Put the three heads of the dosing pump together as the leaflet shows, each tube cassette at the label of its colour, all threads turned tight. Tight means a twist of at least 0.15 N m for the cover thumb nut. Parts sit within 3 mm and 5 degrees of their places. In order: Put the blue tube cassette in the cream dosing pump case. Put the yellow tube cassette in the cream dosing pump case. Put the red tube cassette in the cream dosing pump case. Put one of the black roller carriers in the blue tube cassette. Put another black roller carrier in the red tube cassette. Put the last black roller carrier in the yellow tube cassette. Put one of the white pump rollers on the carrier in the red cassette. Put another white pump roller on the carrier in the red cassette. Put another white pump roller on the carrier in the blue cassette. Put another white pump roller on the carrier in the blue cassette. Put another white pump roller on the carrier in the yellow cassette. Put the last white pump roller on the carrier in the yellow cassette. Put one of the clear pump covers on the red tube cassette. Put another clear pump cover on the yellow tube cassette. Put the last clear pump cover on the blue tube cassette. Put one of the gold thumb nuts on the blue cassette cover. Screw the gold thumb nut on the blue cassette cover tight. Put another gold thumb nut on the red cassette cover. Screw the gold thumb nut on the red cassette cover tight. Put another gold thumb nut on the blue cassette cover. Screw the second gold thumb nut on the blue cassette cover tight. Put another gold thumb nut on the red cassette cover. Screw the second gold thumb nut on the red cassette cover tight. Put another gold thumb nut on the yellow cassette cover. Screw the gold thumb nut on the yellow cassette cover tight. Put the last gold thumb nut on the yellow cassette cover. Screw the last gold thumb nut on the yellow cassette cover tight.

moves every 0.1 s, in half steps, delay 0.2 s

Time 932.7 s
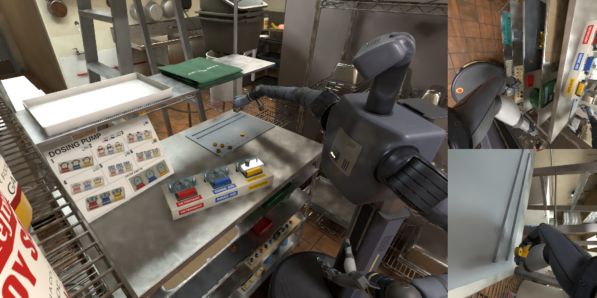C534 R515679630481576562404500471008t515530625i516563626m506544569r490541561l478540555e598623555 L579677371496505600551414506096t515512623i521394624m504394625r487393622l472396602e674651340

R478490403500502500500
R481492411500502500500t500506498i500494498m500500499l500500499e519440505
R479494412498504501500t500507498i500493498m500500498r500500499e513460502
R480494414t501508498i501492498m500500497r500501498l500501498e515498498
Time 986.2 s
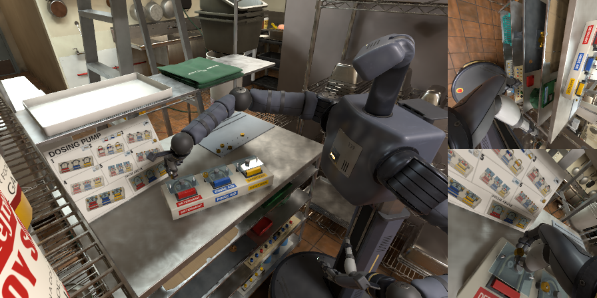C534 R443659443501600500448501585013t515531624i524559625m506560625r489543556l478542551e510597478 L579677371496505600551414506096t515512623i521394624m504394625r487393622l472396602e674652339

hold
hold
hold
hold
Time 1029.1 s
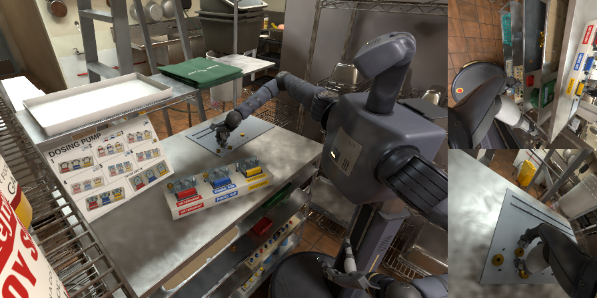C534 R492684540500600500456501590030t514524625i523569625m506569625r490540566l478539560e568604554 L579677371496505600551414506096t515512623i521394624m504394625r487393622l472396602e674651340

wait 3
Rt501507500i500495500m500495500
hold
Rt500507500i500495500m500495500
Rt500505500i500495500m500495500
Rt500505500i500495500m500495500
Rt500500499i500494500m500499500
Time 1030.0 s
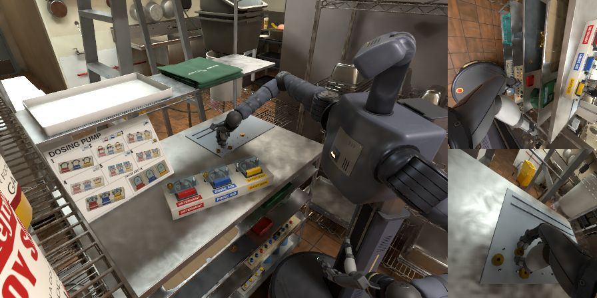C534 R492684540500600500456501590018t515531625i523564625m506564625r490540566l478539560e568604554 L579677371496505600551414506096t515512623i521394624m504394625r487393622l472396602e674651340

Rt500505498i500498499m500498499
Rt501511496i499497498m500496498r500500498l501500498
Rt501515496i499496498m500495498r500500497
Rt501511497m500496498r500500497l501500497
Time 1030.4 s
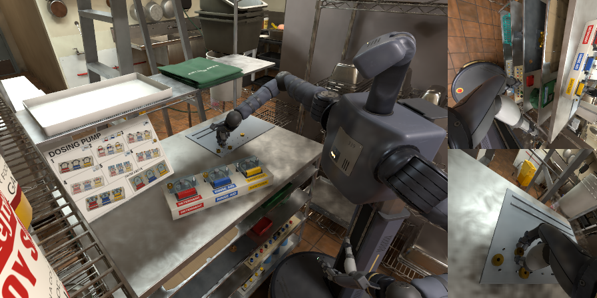C534 R492684540500600500456501590015t515531624i524561626m506562625r490540566l478539560e568604554 L579677371496505600551414506096t515512623i521394624m504394625r487393622l472396602e674651340

R500492500r500500497
R500478500m500495498r500500497l501500498
R502472487r500500497l500500498
R503476463500498500500t501510497r500500497l500500498
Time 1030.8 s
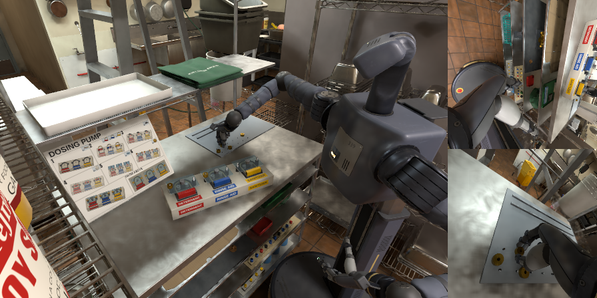C534 R492683540500600500456501590013t515533624i524562625m506562625r490540563l479540557e569604554 L579677371496505600551414506096t515512623i521394624m504394625r487393622l472396602e674651340

R502476438t501511497i499494498r500500497l500500498
R505472420502496499500r500501497l500501498
R506470410m500494498l500501498e455486483 Le499500498
R506470407500496500500t502512496l500501498e446484477
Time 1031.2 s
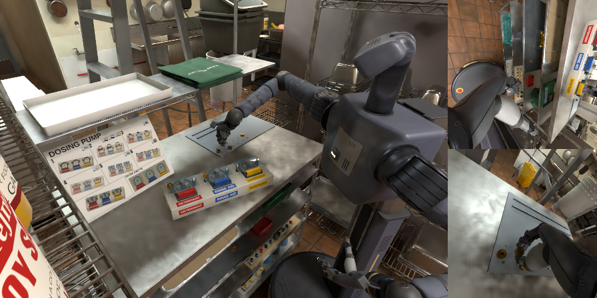C534 R493676527500600500455500589013t515533624i524561625m506562625r490540559l479540553e564603553 L579677371496505600551414506096t515512623i521394624m504394625r487393622l472396602e674651340

R506468407t502514496i499493498m500493497r500501499e445484475
R508470406499496498500l500501499e443484472
R506470407499496498500r499501499l500501499e435482463
R506470407499496498500r499501499e433480456
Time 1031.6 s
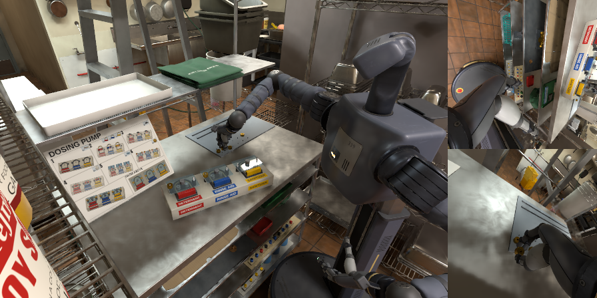C534 R494669507500600500452500588013t515534624i524561625m507562625r490541557l478541552e552600547 L579677371496505600551414506096t515512623i521394624m504394625r487393622l472396602e674652339

R506472407
R507470409500496500500
R506470407500496500500r500502499
R508474406499496498500e437480431
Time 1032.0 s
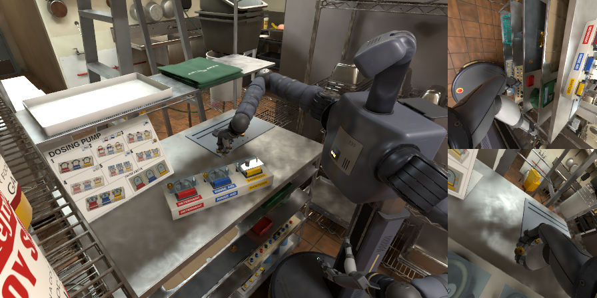C534 R495664489500600500450500587013t515534624i524561625m507562625r490542556l478542551e538596537 L579677371496505600551414506096t515512623i521394624m504394625r487393622l472396602e674651340

R507482416499496498500e446478435
R504490434e459474445
R503498458e474476457
R501500483
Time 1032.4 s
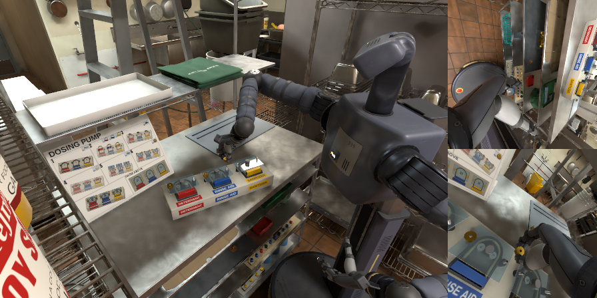C534 R497659470501600500448500585013t515534624i524561625m507562625r490543555l478542551e526592523 L579677371496505600551414506096t515512623i521394624m504394625r487393622l472396602e674651340

hold
hold
hold
hold
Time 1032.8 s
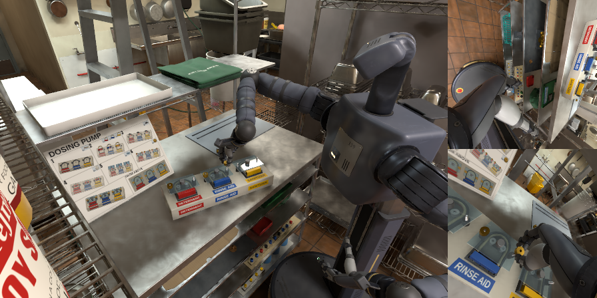C534 R497659466501600500448500585013t515534624i524561625m507562625r490543555l478542551e524590520 L579677371496505600551414506096t515512623i521394624m504394625r487393622l472396602e674651340

hold
hold
R502506496498498501500
R503512493499498503500
R501514494
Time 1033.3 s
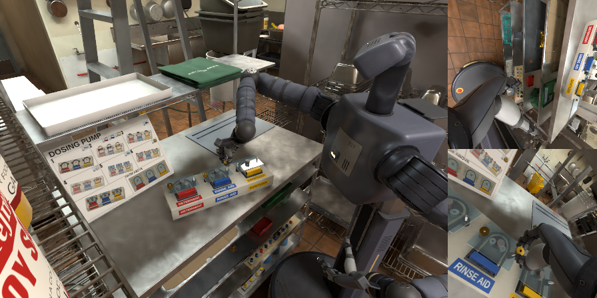C534 R497659466500600499447501585013t515534624i524561625m507562625r490543555l478542551e524590520 L579677371496505600551414506096t515512623i521394624m504394625r487393622l472396602e674651340

R501512497
R500510500
R500508500
R500506500
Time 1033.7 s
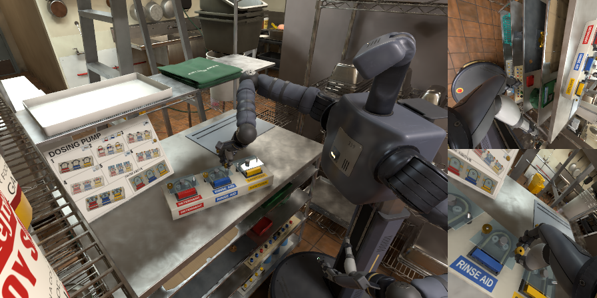C534 R497662465500600500447500585013t515534624i524561625m507562625r490543555l478542551e523592519 L579677371496505600551414506096t515512623i521394624m504394625r487393622l472396602e674651340

hold
hold
hold
R500502500
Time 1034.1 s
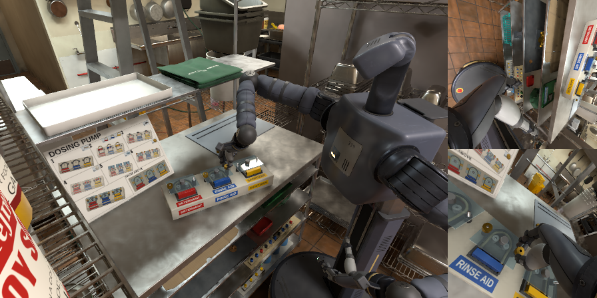C534 R497663465500600500447500585013t515534624i524561625m507562625r490543555l478542551e523592519 L579677371496505600551414506096t515512623i521394624m504394625r487393622l472396602e674651340

R500504500
R500506500
R500506500
hold
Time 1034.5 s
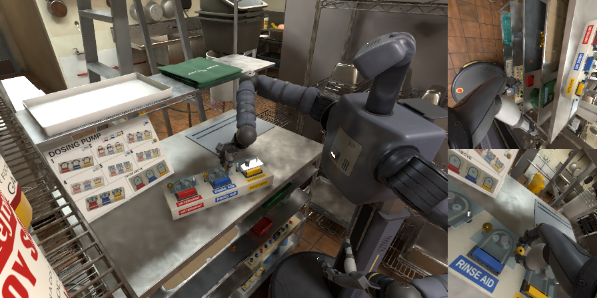C534 R497664465500600500447500585013t515534624i524561625m507562625r490543555l478542551e523593519 L579677371496505600551414506096t515512623i521394624m504394625r487393622l472396602e674651340

hold
Rt502510497i499495498m499495498
Rt501503499i499498499m500498499
Rt500499500i500501500m500501500
Rt500498500i500502500m501502500
Rt500497500i500503500m500503500
Rt500496500i500504500m500504500
Rt500494500i500506500m500507500r500498504l500498504
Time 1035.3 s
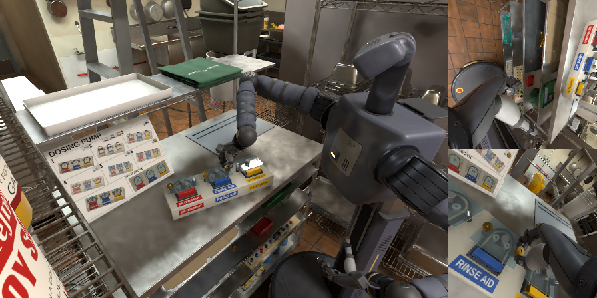C534 R497664465500600500447500585018t515531624i524564625m507565625r490543555l478542551e523593519 L579677371496505600551414506096t515512623i521394624m504394625r487393622l472396602e674651340

Ri500504500m500504500l500499503
Rm500501500r500498507l501498506
Rr500499504l501500503
R498500497l500500503
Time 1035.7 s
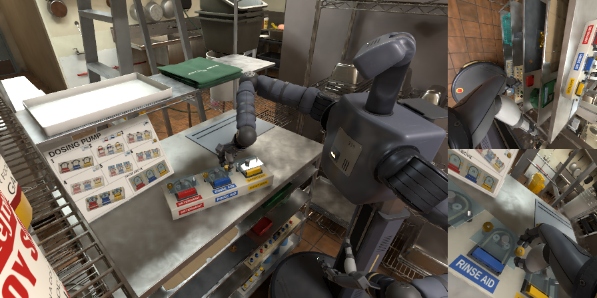C534 R497664465500600499447500585028t515526624i524569625m507570625r490541559l478540554e523593519 L579677371496505600551414506096t515512623i521394624m504394625r487393622l472396602e674651340

R489502474r500500502l500500502
R485504460r500500502
R522502489r500500502
R559502532r500500502l501500501e521498534
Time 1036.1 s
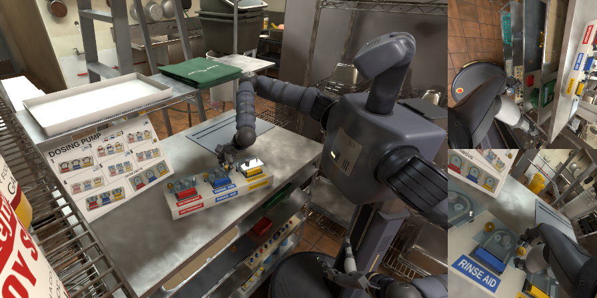C534 R496664462500600500447500585030t515525624i524569625m507572626r490541563l478540558e520593515 L579677371496505600551414506096t515512623i521394624m504394625r487393622l472396602e674651340

R541502559m498491498
R496500559i498495499m499492498
R448498515i499497500m500499500l500499501
R427500465502500499500
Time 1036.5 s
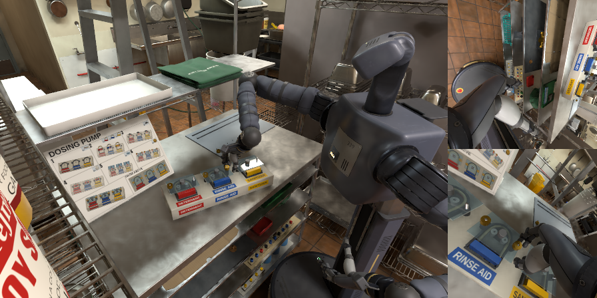C534 R501665469499600499447500585029t515525624i524570625m506568625r490541566l479540559e526593524 L579677371496505600551414506096t515512623i521394624m504394625r487393622l472396602e674651340

R460502438
R507500442t510507500m500501500e471496450
R558500488t503503500e497496495
R576498536t500501500e521500539
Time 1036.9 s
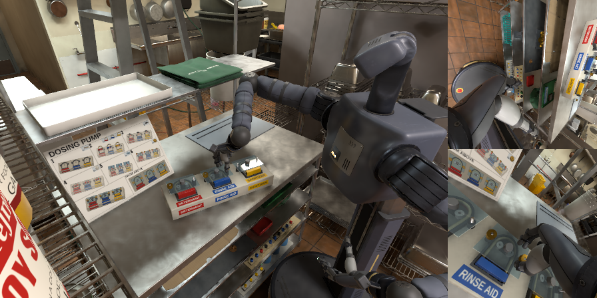C534 R492665462500600500447500585030t514524625i524568626m506568625r490541566l479539560e520593514 L579677371496505600551414506096t515512623i521394624m504394625r487393622l472396602e674651340

R546500563t499500500e537502560
R495500557m499494499e534500552
R446500512m500499500e504498507
R424500464e472496458
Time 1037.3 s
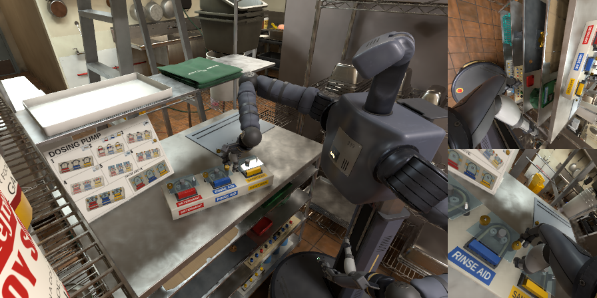C534 R502664469499600500447500585029t515525624i524570626m506569625r490541566l479539560e526593524 L579677371496505600551414506096t515512623i521394624m504394625r487393622l472396602e674651340

R458500439t503501500e462500439
R509500443t509508500e470498448
R560502487t503503500
R576498536t501501500
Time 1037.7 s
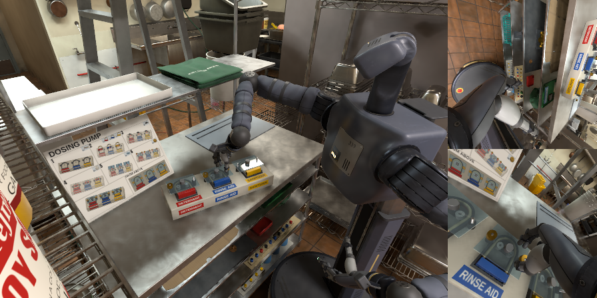C534 R493665460500600500447500585029t515524625i524569626m506569625r490541566l479539560e520593514 L579677371496505600551414506096t515512623i521394624m504394625r487393622l472396602e674651340

R546500563
R495500557t499499500m499493499
R445500513m500498500
R424502464m499500500e472494458
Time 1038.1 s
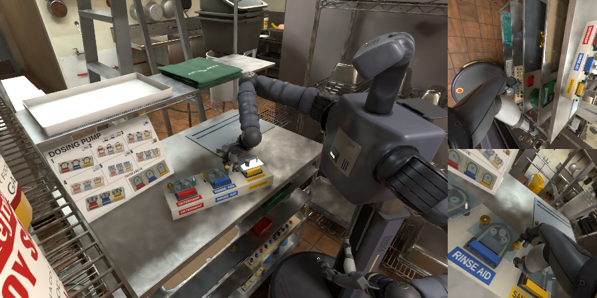C534 R502664469499600500447500585029t516525625i524570626m507570625r490541566l479539560e526593524 L579677371496505600551414506096t515512623i521394624m504394625r487393622l472396602e674651340

R460500438m500501500e462494439
R509498443t509508500e472498454
R559500489t502503500e497502495
R574498537e522502540
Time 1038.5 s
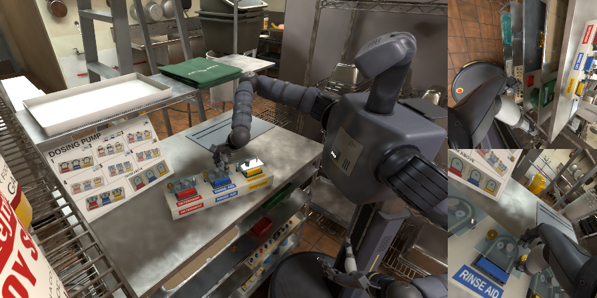C534 R492665462500600500447500585030t514523625i524569626m506569625r490541566l479539560e520593514 L579677371496505600551414506096t515512623i521394624m504394625r487393622l472396602e674651340

R545502562m498493498e536502558
R495502557m499494498e534500552
R445498513m500499500e505498509
R424500464e472496458
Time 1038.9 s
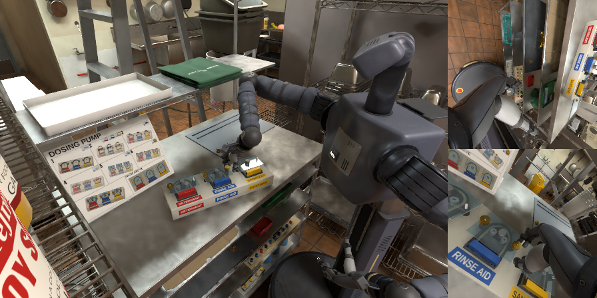C534 R501665469499600500447500585029t515525625i524570626m506569625r490541566l479539560e526593524 L579677371496505600551414506096t515512623i521394624m504394625r487393622l472396602e674651340

R460500438
R509500443t510508500
R558500488t502502500
R574498537
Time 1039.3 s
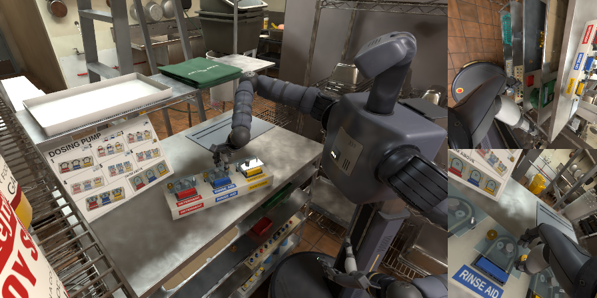C534 R493665460500600500447500585029t515525625i524569626m507569626r490541566l479539560e520593514 L579677371496505600551414506096t515512623i521394624m504394625r487393622l472396602e674651340

R546502563m498493498e537498560
R496502559m499493498
R444498511m500499499
R424500464
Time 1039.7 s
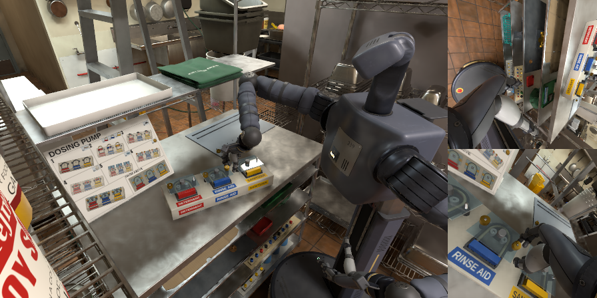C534 R501664471499600500447500585029t515525625i524569626m506569625r490541566l479539560e526593524 L580677371496505600551414506096t515512623i521394624m504394625r487393622l472396602e674651340

R460500438
R509500443t509508499e470498448
R558500488t502503499e497496495
R576498536m500500501e522498540
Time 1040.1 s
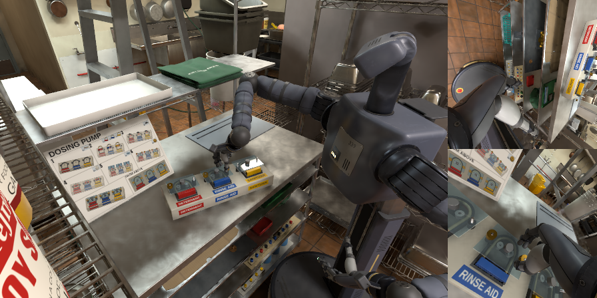C534 R493665460500600500447500585029t515525625i524569626m507569625r490541566l479539560e520593514 L579677371496505600551414506096t515512623i521394624m504394625r487393622l472396602e674651340

R545502562t499499500e536500558
R501500563m499494499
R484498538
hold
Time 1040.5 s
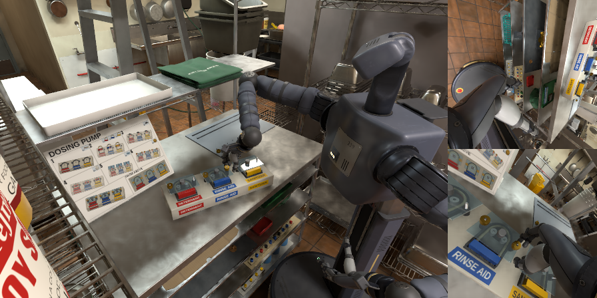C534 R501664471499600500447500585029t515525624i524569626m507569626r490541566l479539560e526593524 L580677371496505600551414506096t515512623i521394624m504394625r487393622l472396602e674651340

Rm500501500
hold
hold
hold
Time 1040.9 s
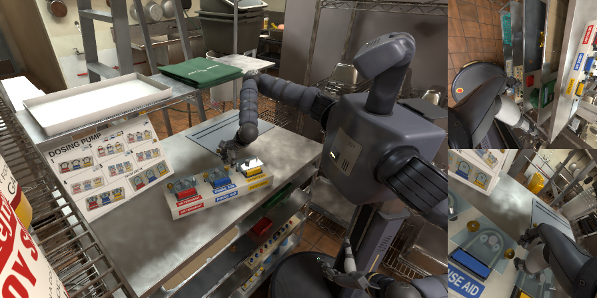C534 R500665472500600500447500585029t515525624i524569626m506569625r490541566l479539560e527593525 L579677371496505600551414506096t515512623i521394624m504394625r487393622l472396602e674651340

R461500475
R432500450
R460500438
R508500444t509508500e471494450
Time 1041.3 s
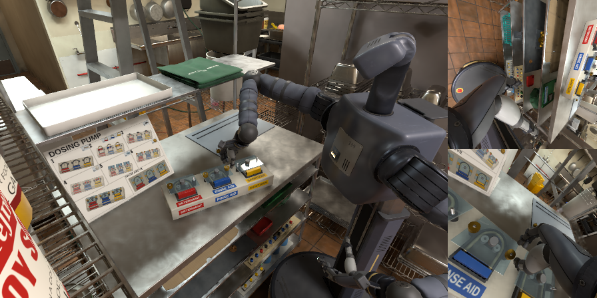C534 R494664467500600500447500585036t508518624i524569626m506569625r490541566l479539560e523593520 L580677371496505600551414506096t515512623i521394624m504394625r487393622l472396602e674651340

R557502486t502503500
R576498536t500501500
R546502563m498494499
R496502559m499493498
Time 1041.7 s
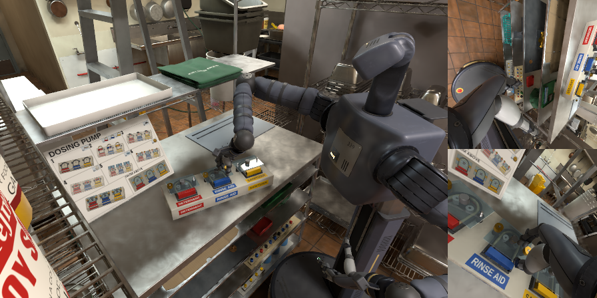C534 R500664463499600500447499585034t515525624i526574626m507575627r490541566l479539560e522593518 L579677371496505600551414506096t515512623i521394624m504394625r487393622l472396602e674651340

R445498513m500498499
R424500464e472494458
R460500438e462494439
R508500444t510507500e471498450
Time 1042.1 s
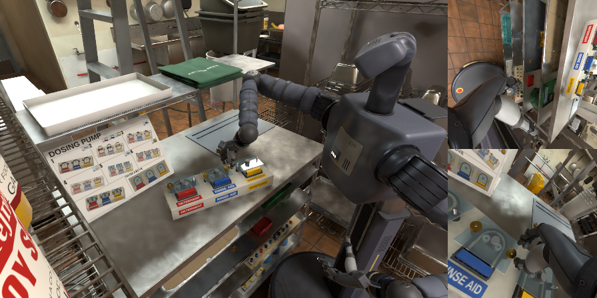C534 R494665467500600500447500585035t507518624i524569626m506568625r490541566l479539560e523593520 L580677372496505600551414506096t515512623i521394624m504394625r487393622l472396602e674651340

R558502488t503502500e496502493
R576498536t501501500e522502540
R546500563t499500500m498494499e537502560
R496500559m499494499e535500554
